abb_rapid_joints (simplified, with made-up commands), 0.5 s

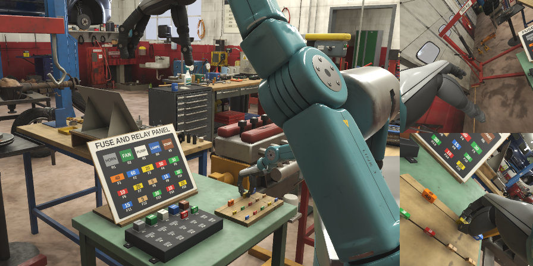R joints 98 104 -114 70 106 -27 -12, 324 -759 34, 6 -3 -100, 86 -50 7, 8, tips 15 35 125, 24 57 126, 6 59 125. L joints 155 -20 -63 11 71 -108 32, 454 -19 608, 10 0 -100, -100 0 -10, 96, tips 15 12 123, 21 -106 124, 4 -106 125. Torso joints 295. Base. Camera 245 642 639, 19 -95 -25, -98 -20 2
T_ROB_R: MoveAbsJ [98.2,104.4,-113.6,70.3,106.5,-27.4,-11.7], v10, fine, tool0;
T_ROB_R: g_MoveTo 8.0;
T_ROB_R: Set_thumb [15.1,35.1,124.5];
T_ROB_R: Set_index [24.2,57.4,125.8];
T_ROB_R: Set_middle [6.0,58.8,125.1];
T_ROB_L: MoveAbsJ [155.3,-20.1,-63.0,11.2,71.1,-108.0,31.6], v10, fine, tool0;
T_ROB_L: g_MoveTo 96.0;
T_ROB_L: Set_thumb [15.2,12.0,123.1];
T_ROB_L: Set_index [21.2,-105.7,124.2];
T_ROB_L: Set_middle [4.1,-106.2,125.3];
Set_torso [294.6];
Set_base [0.0,0.0,0.0];

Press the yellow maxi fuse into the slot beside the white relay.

T_ROB_R: MoveAbsJ [97.6,105.0,-111.4,71.0,104.8,-28.9,-10.5], v20, fine, tool0;
T_ROB_R: g_MoveTo 0.0;
T_ROB_R: Set_thumb [15.9,45.7,120.8];
T_ROB_R: Set_index [23.2,49.6,123.9];
T_ROB_R: Set_middle [6.0,54.8,123.5];
T_ROB_L: MoveAbsJ [155.3,-20.1,-63.0,11.1,71.1,-108.0,31.5], v10, fine, tool0;
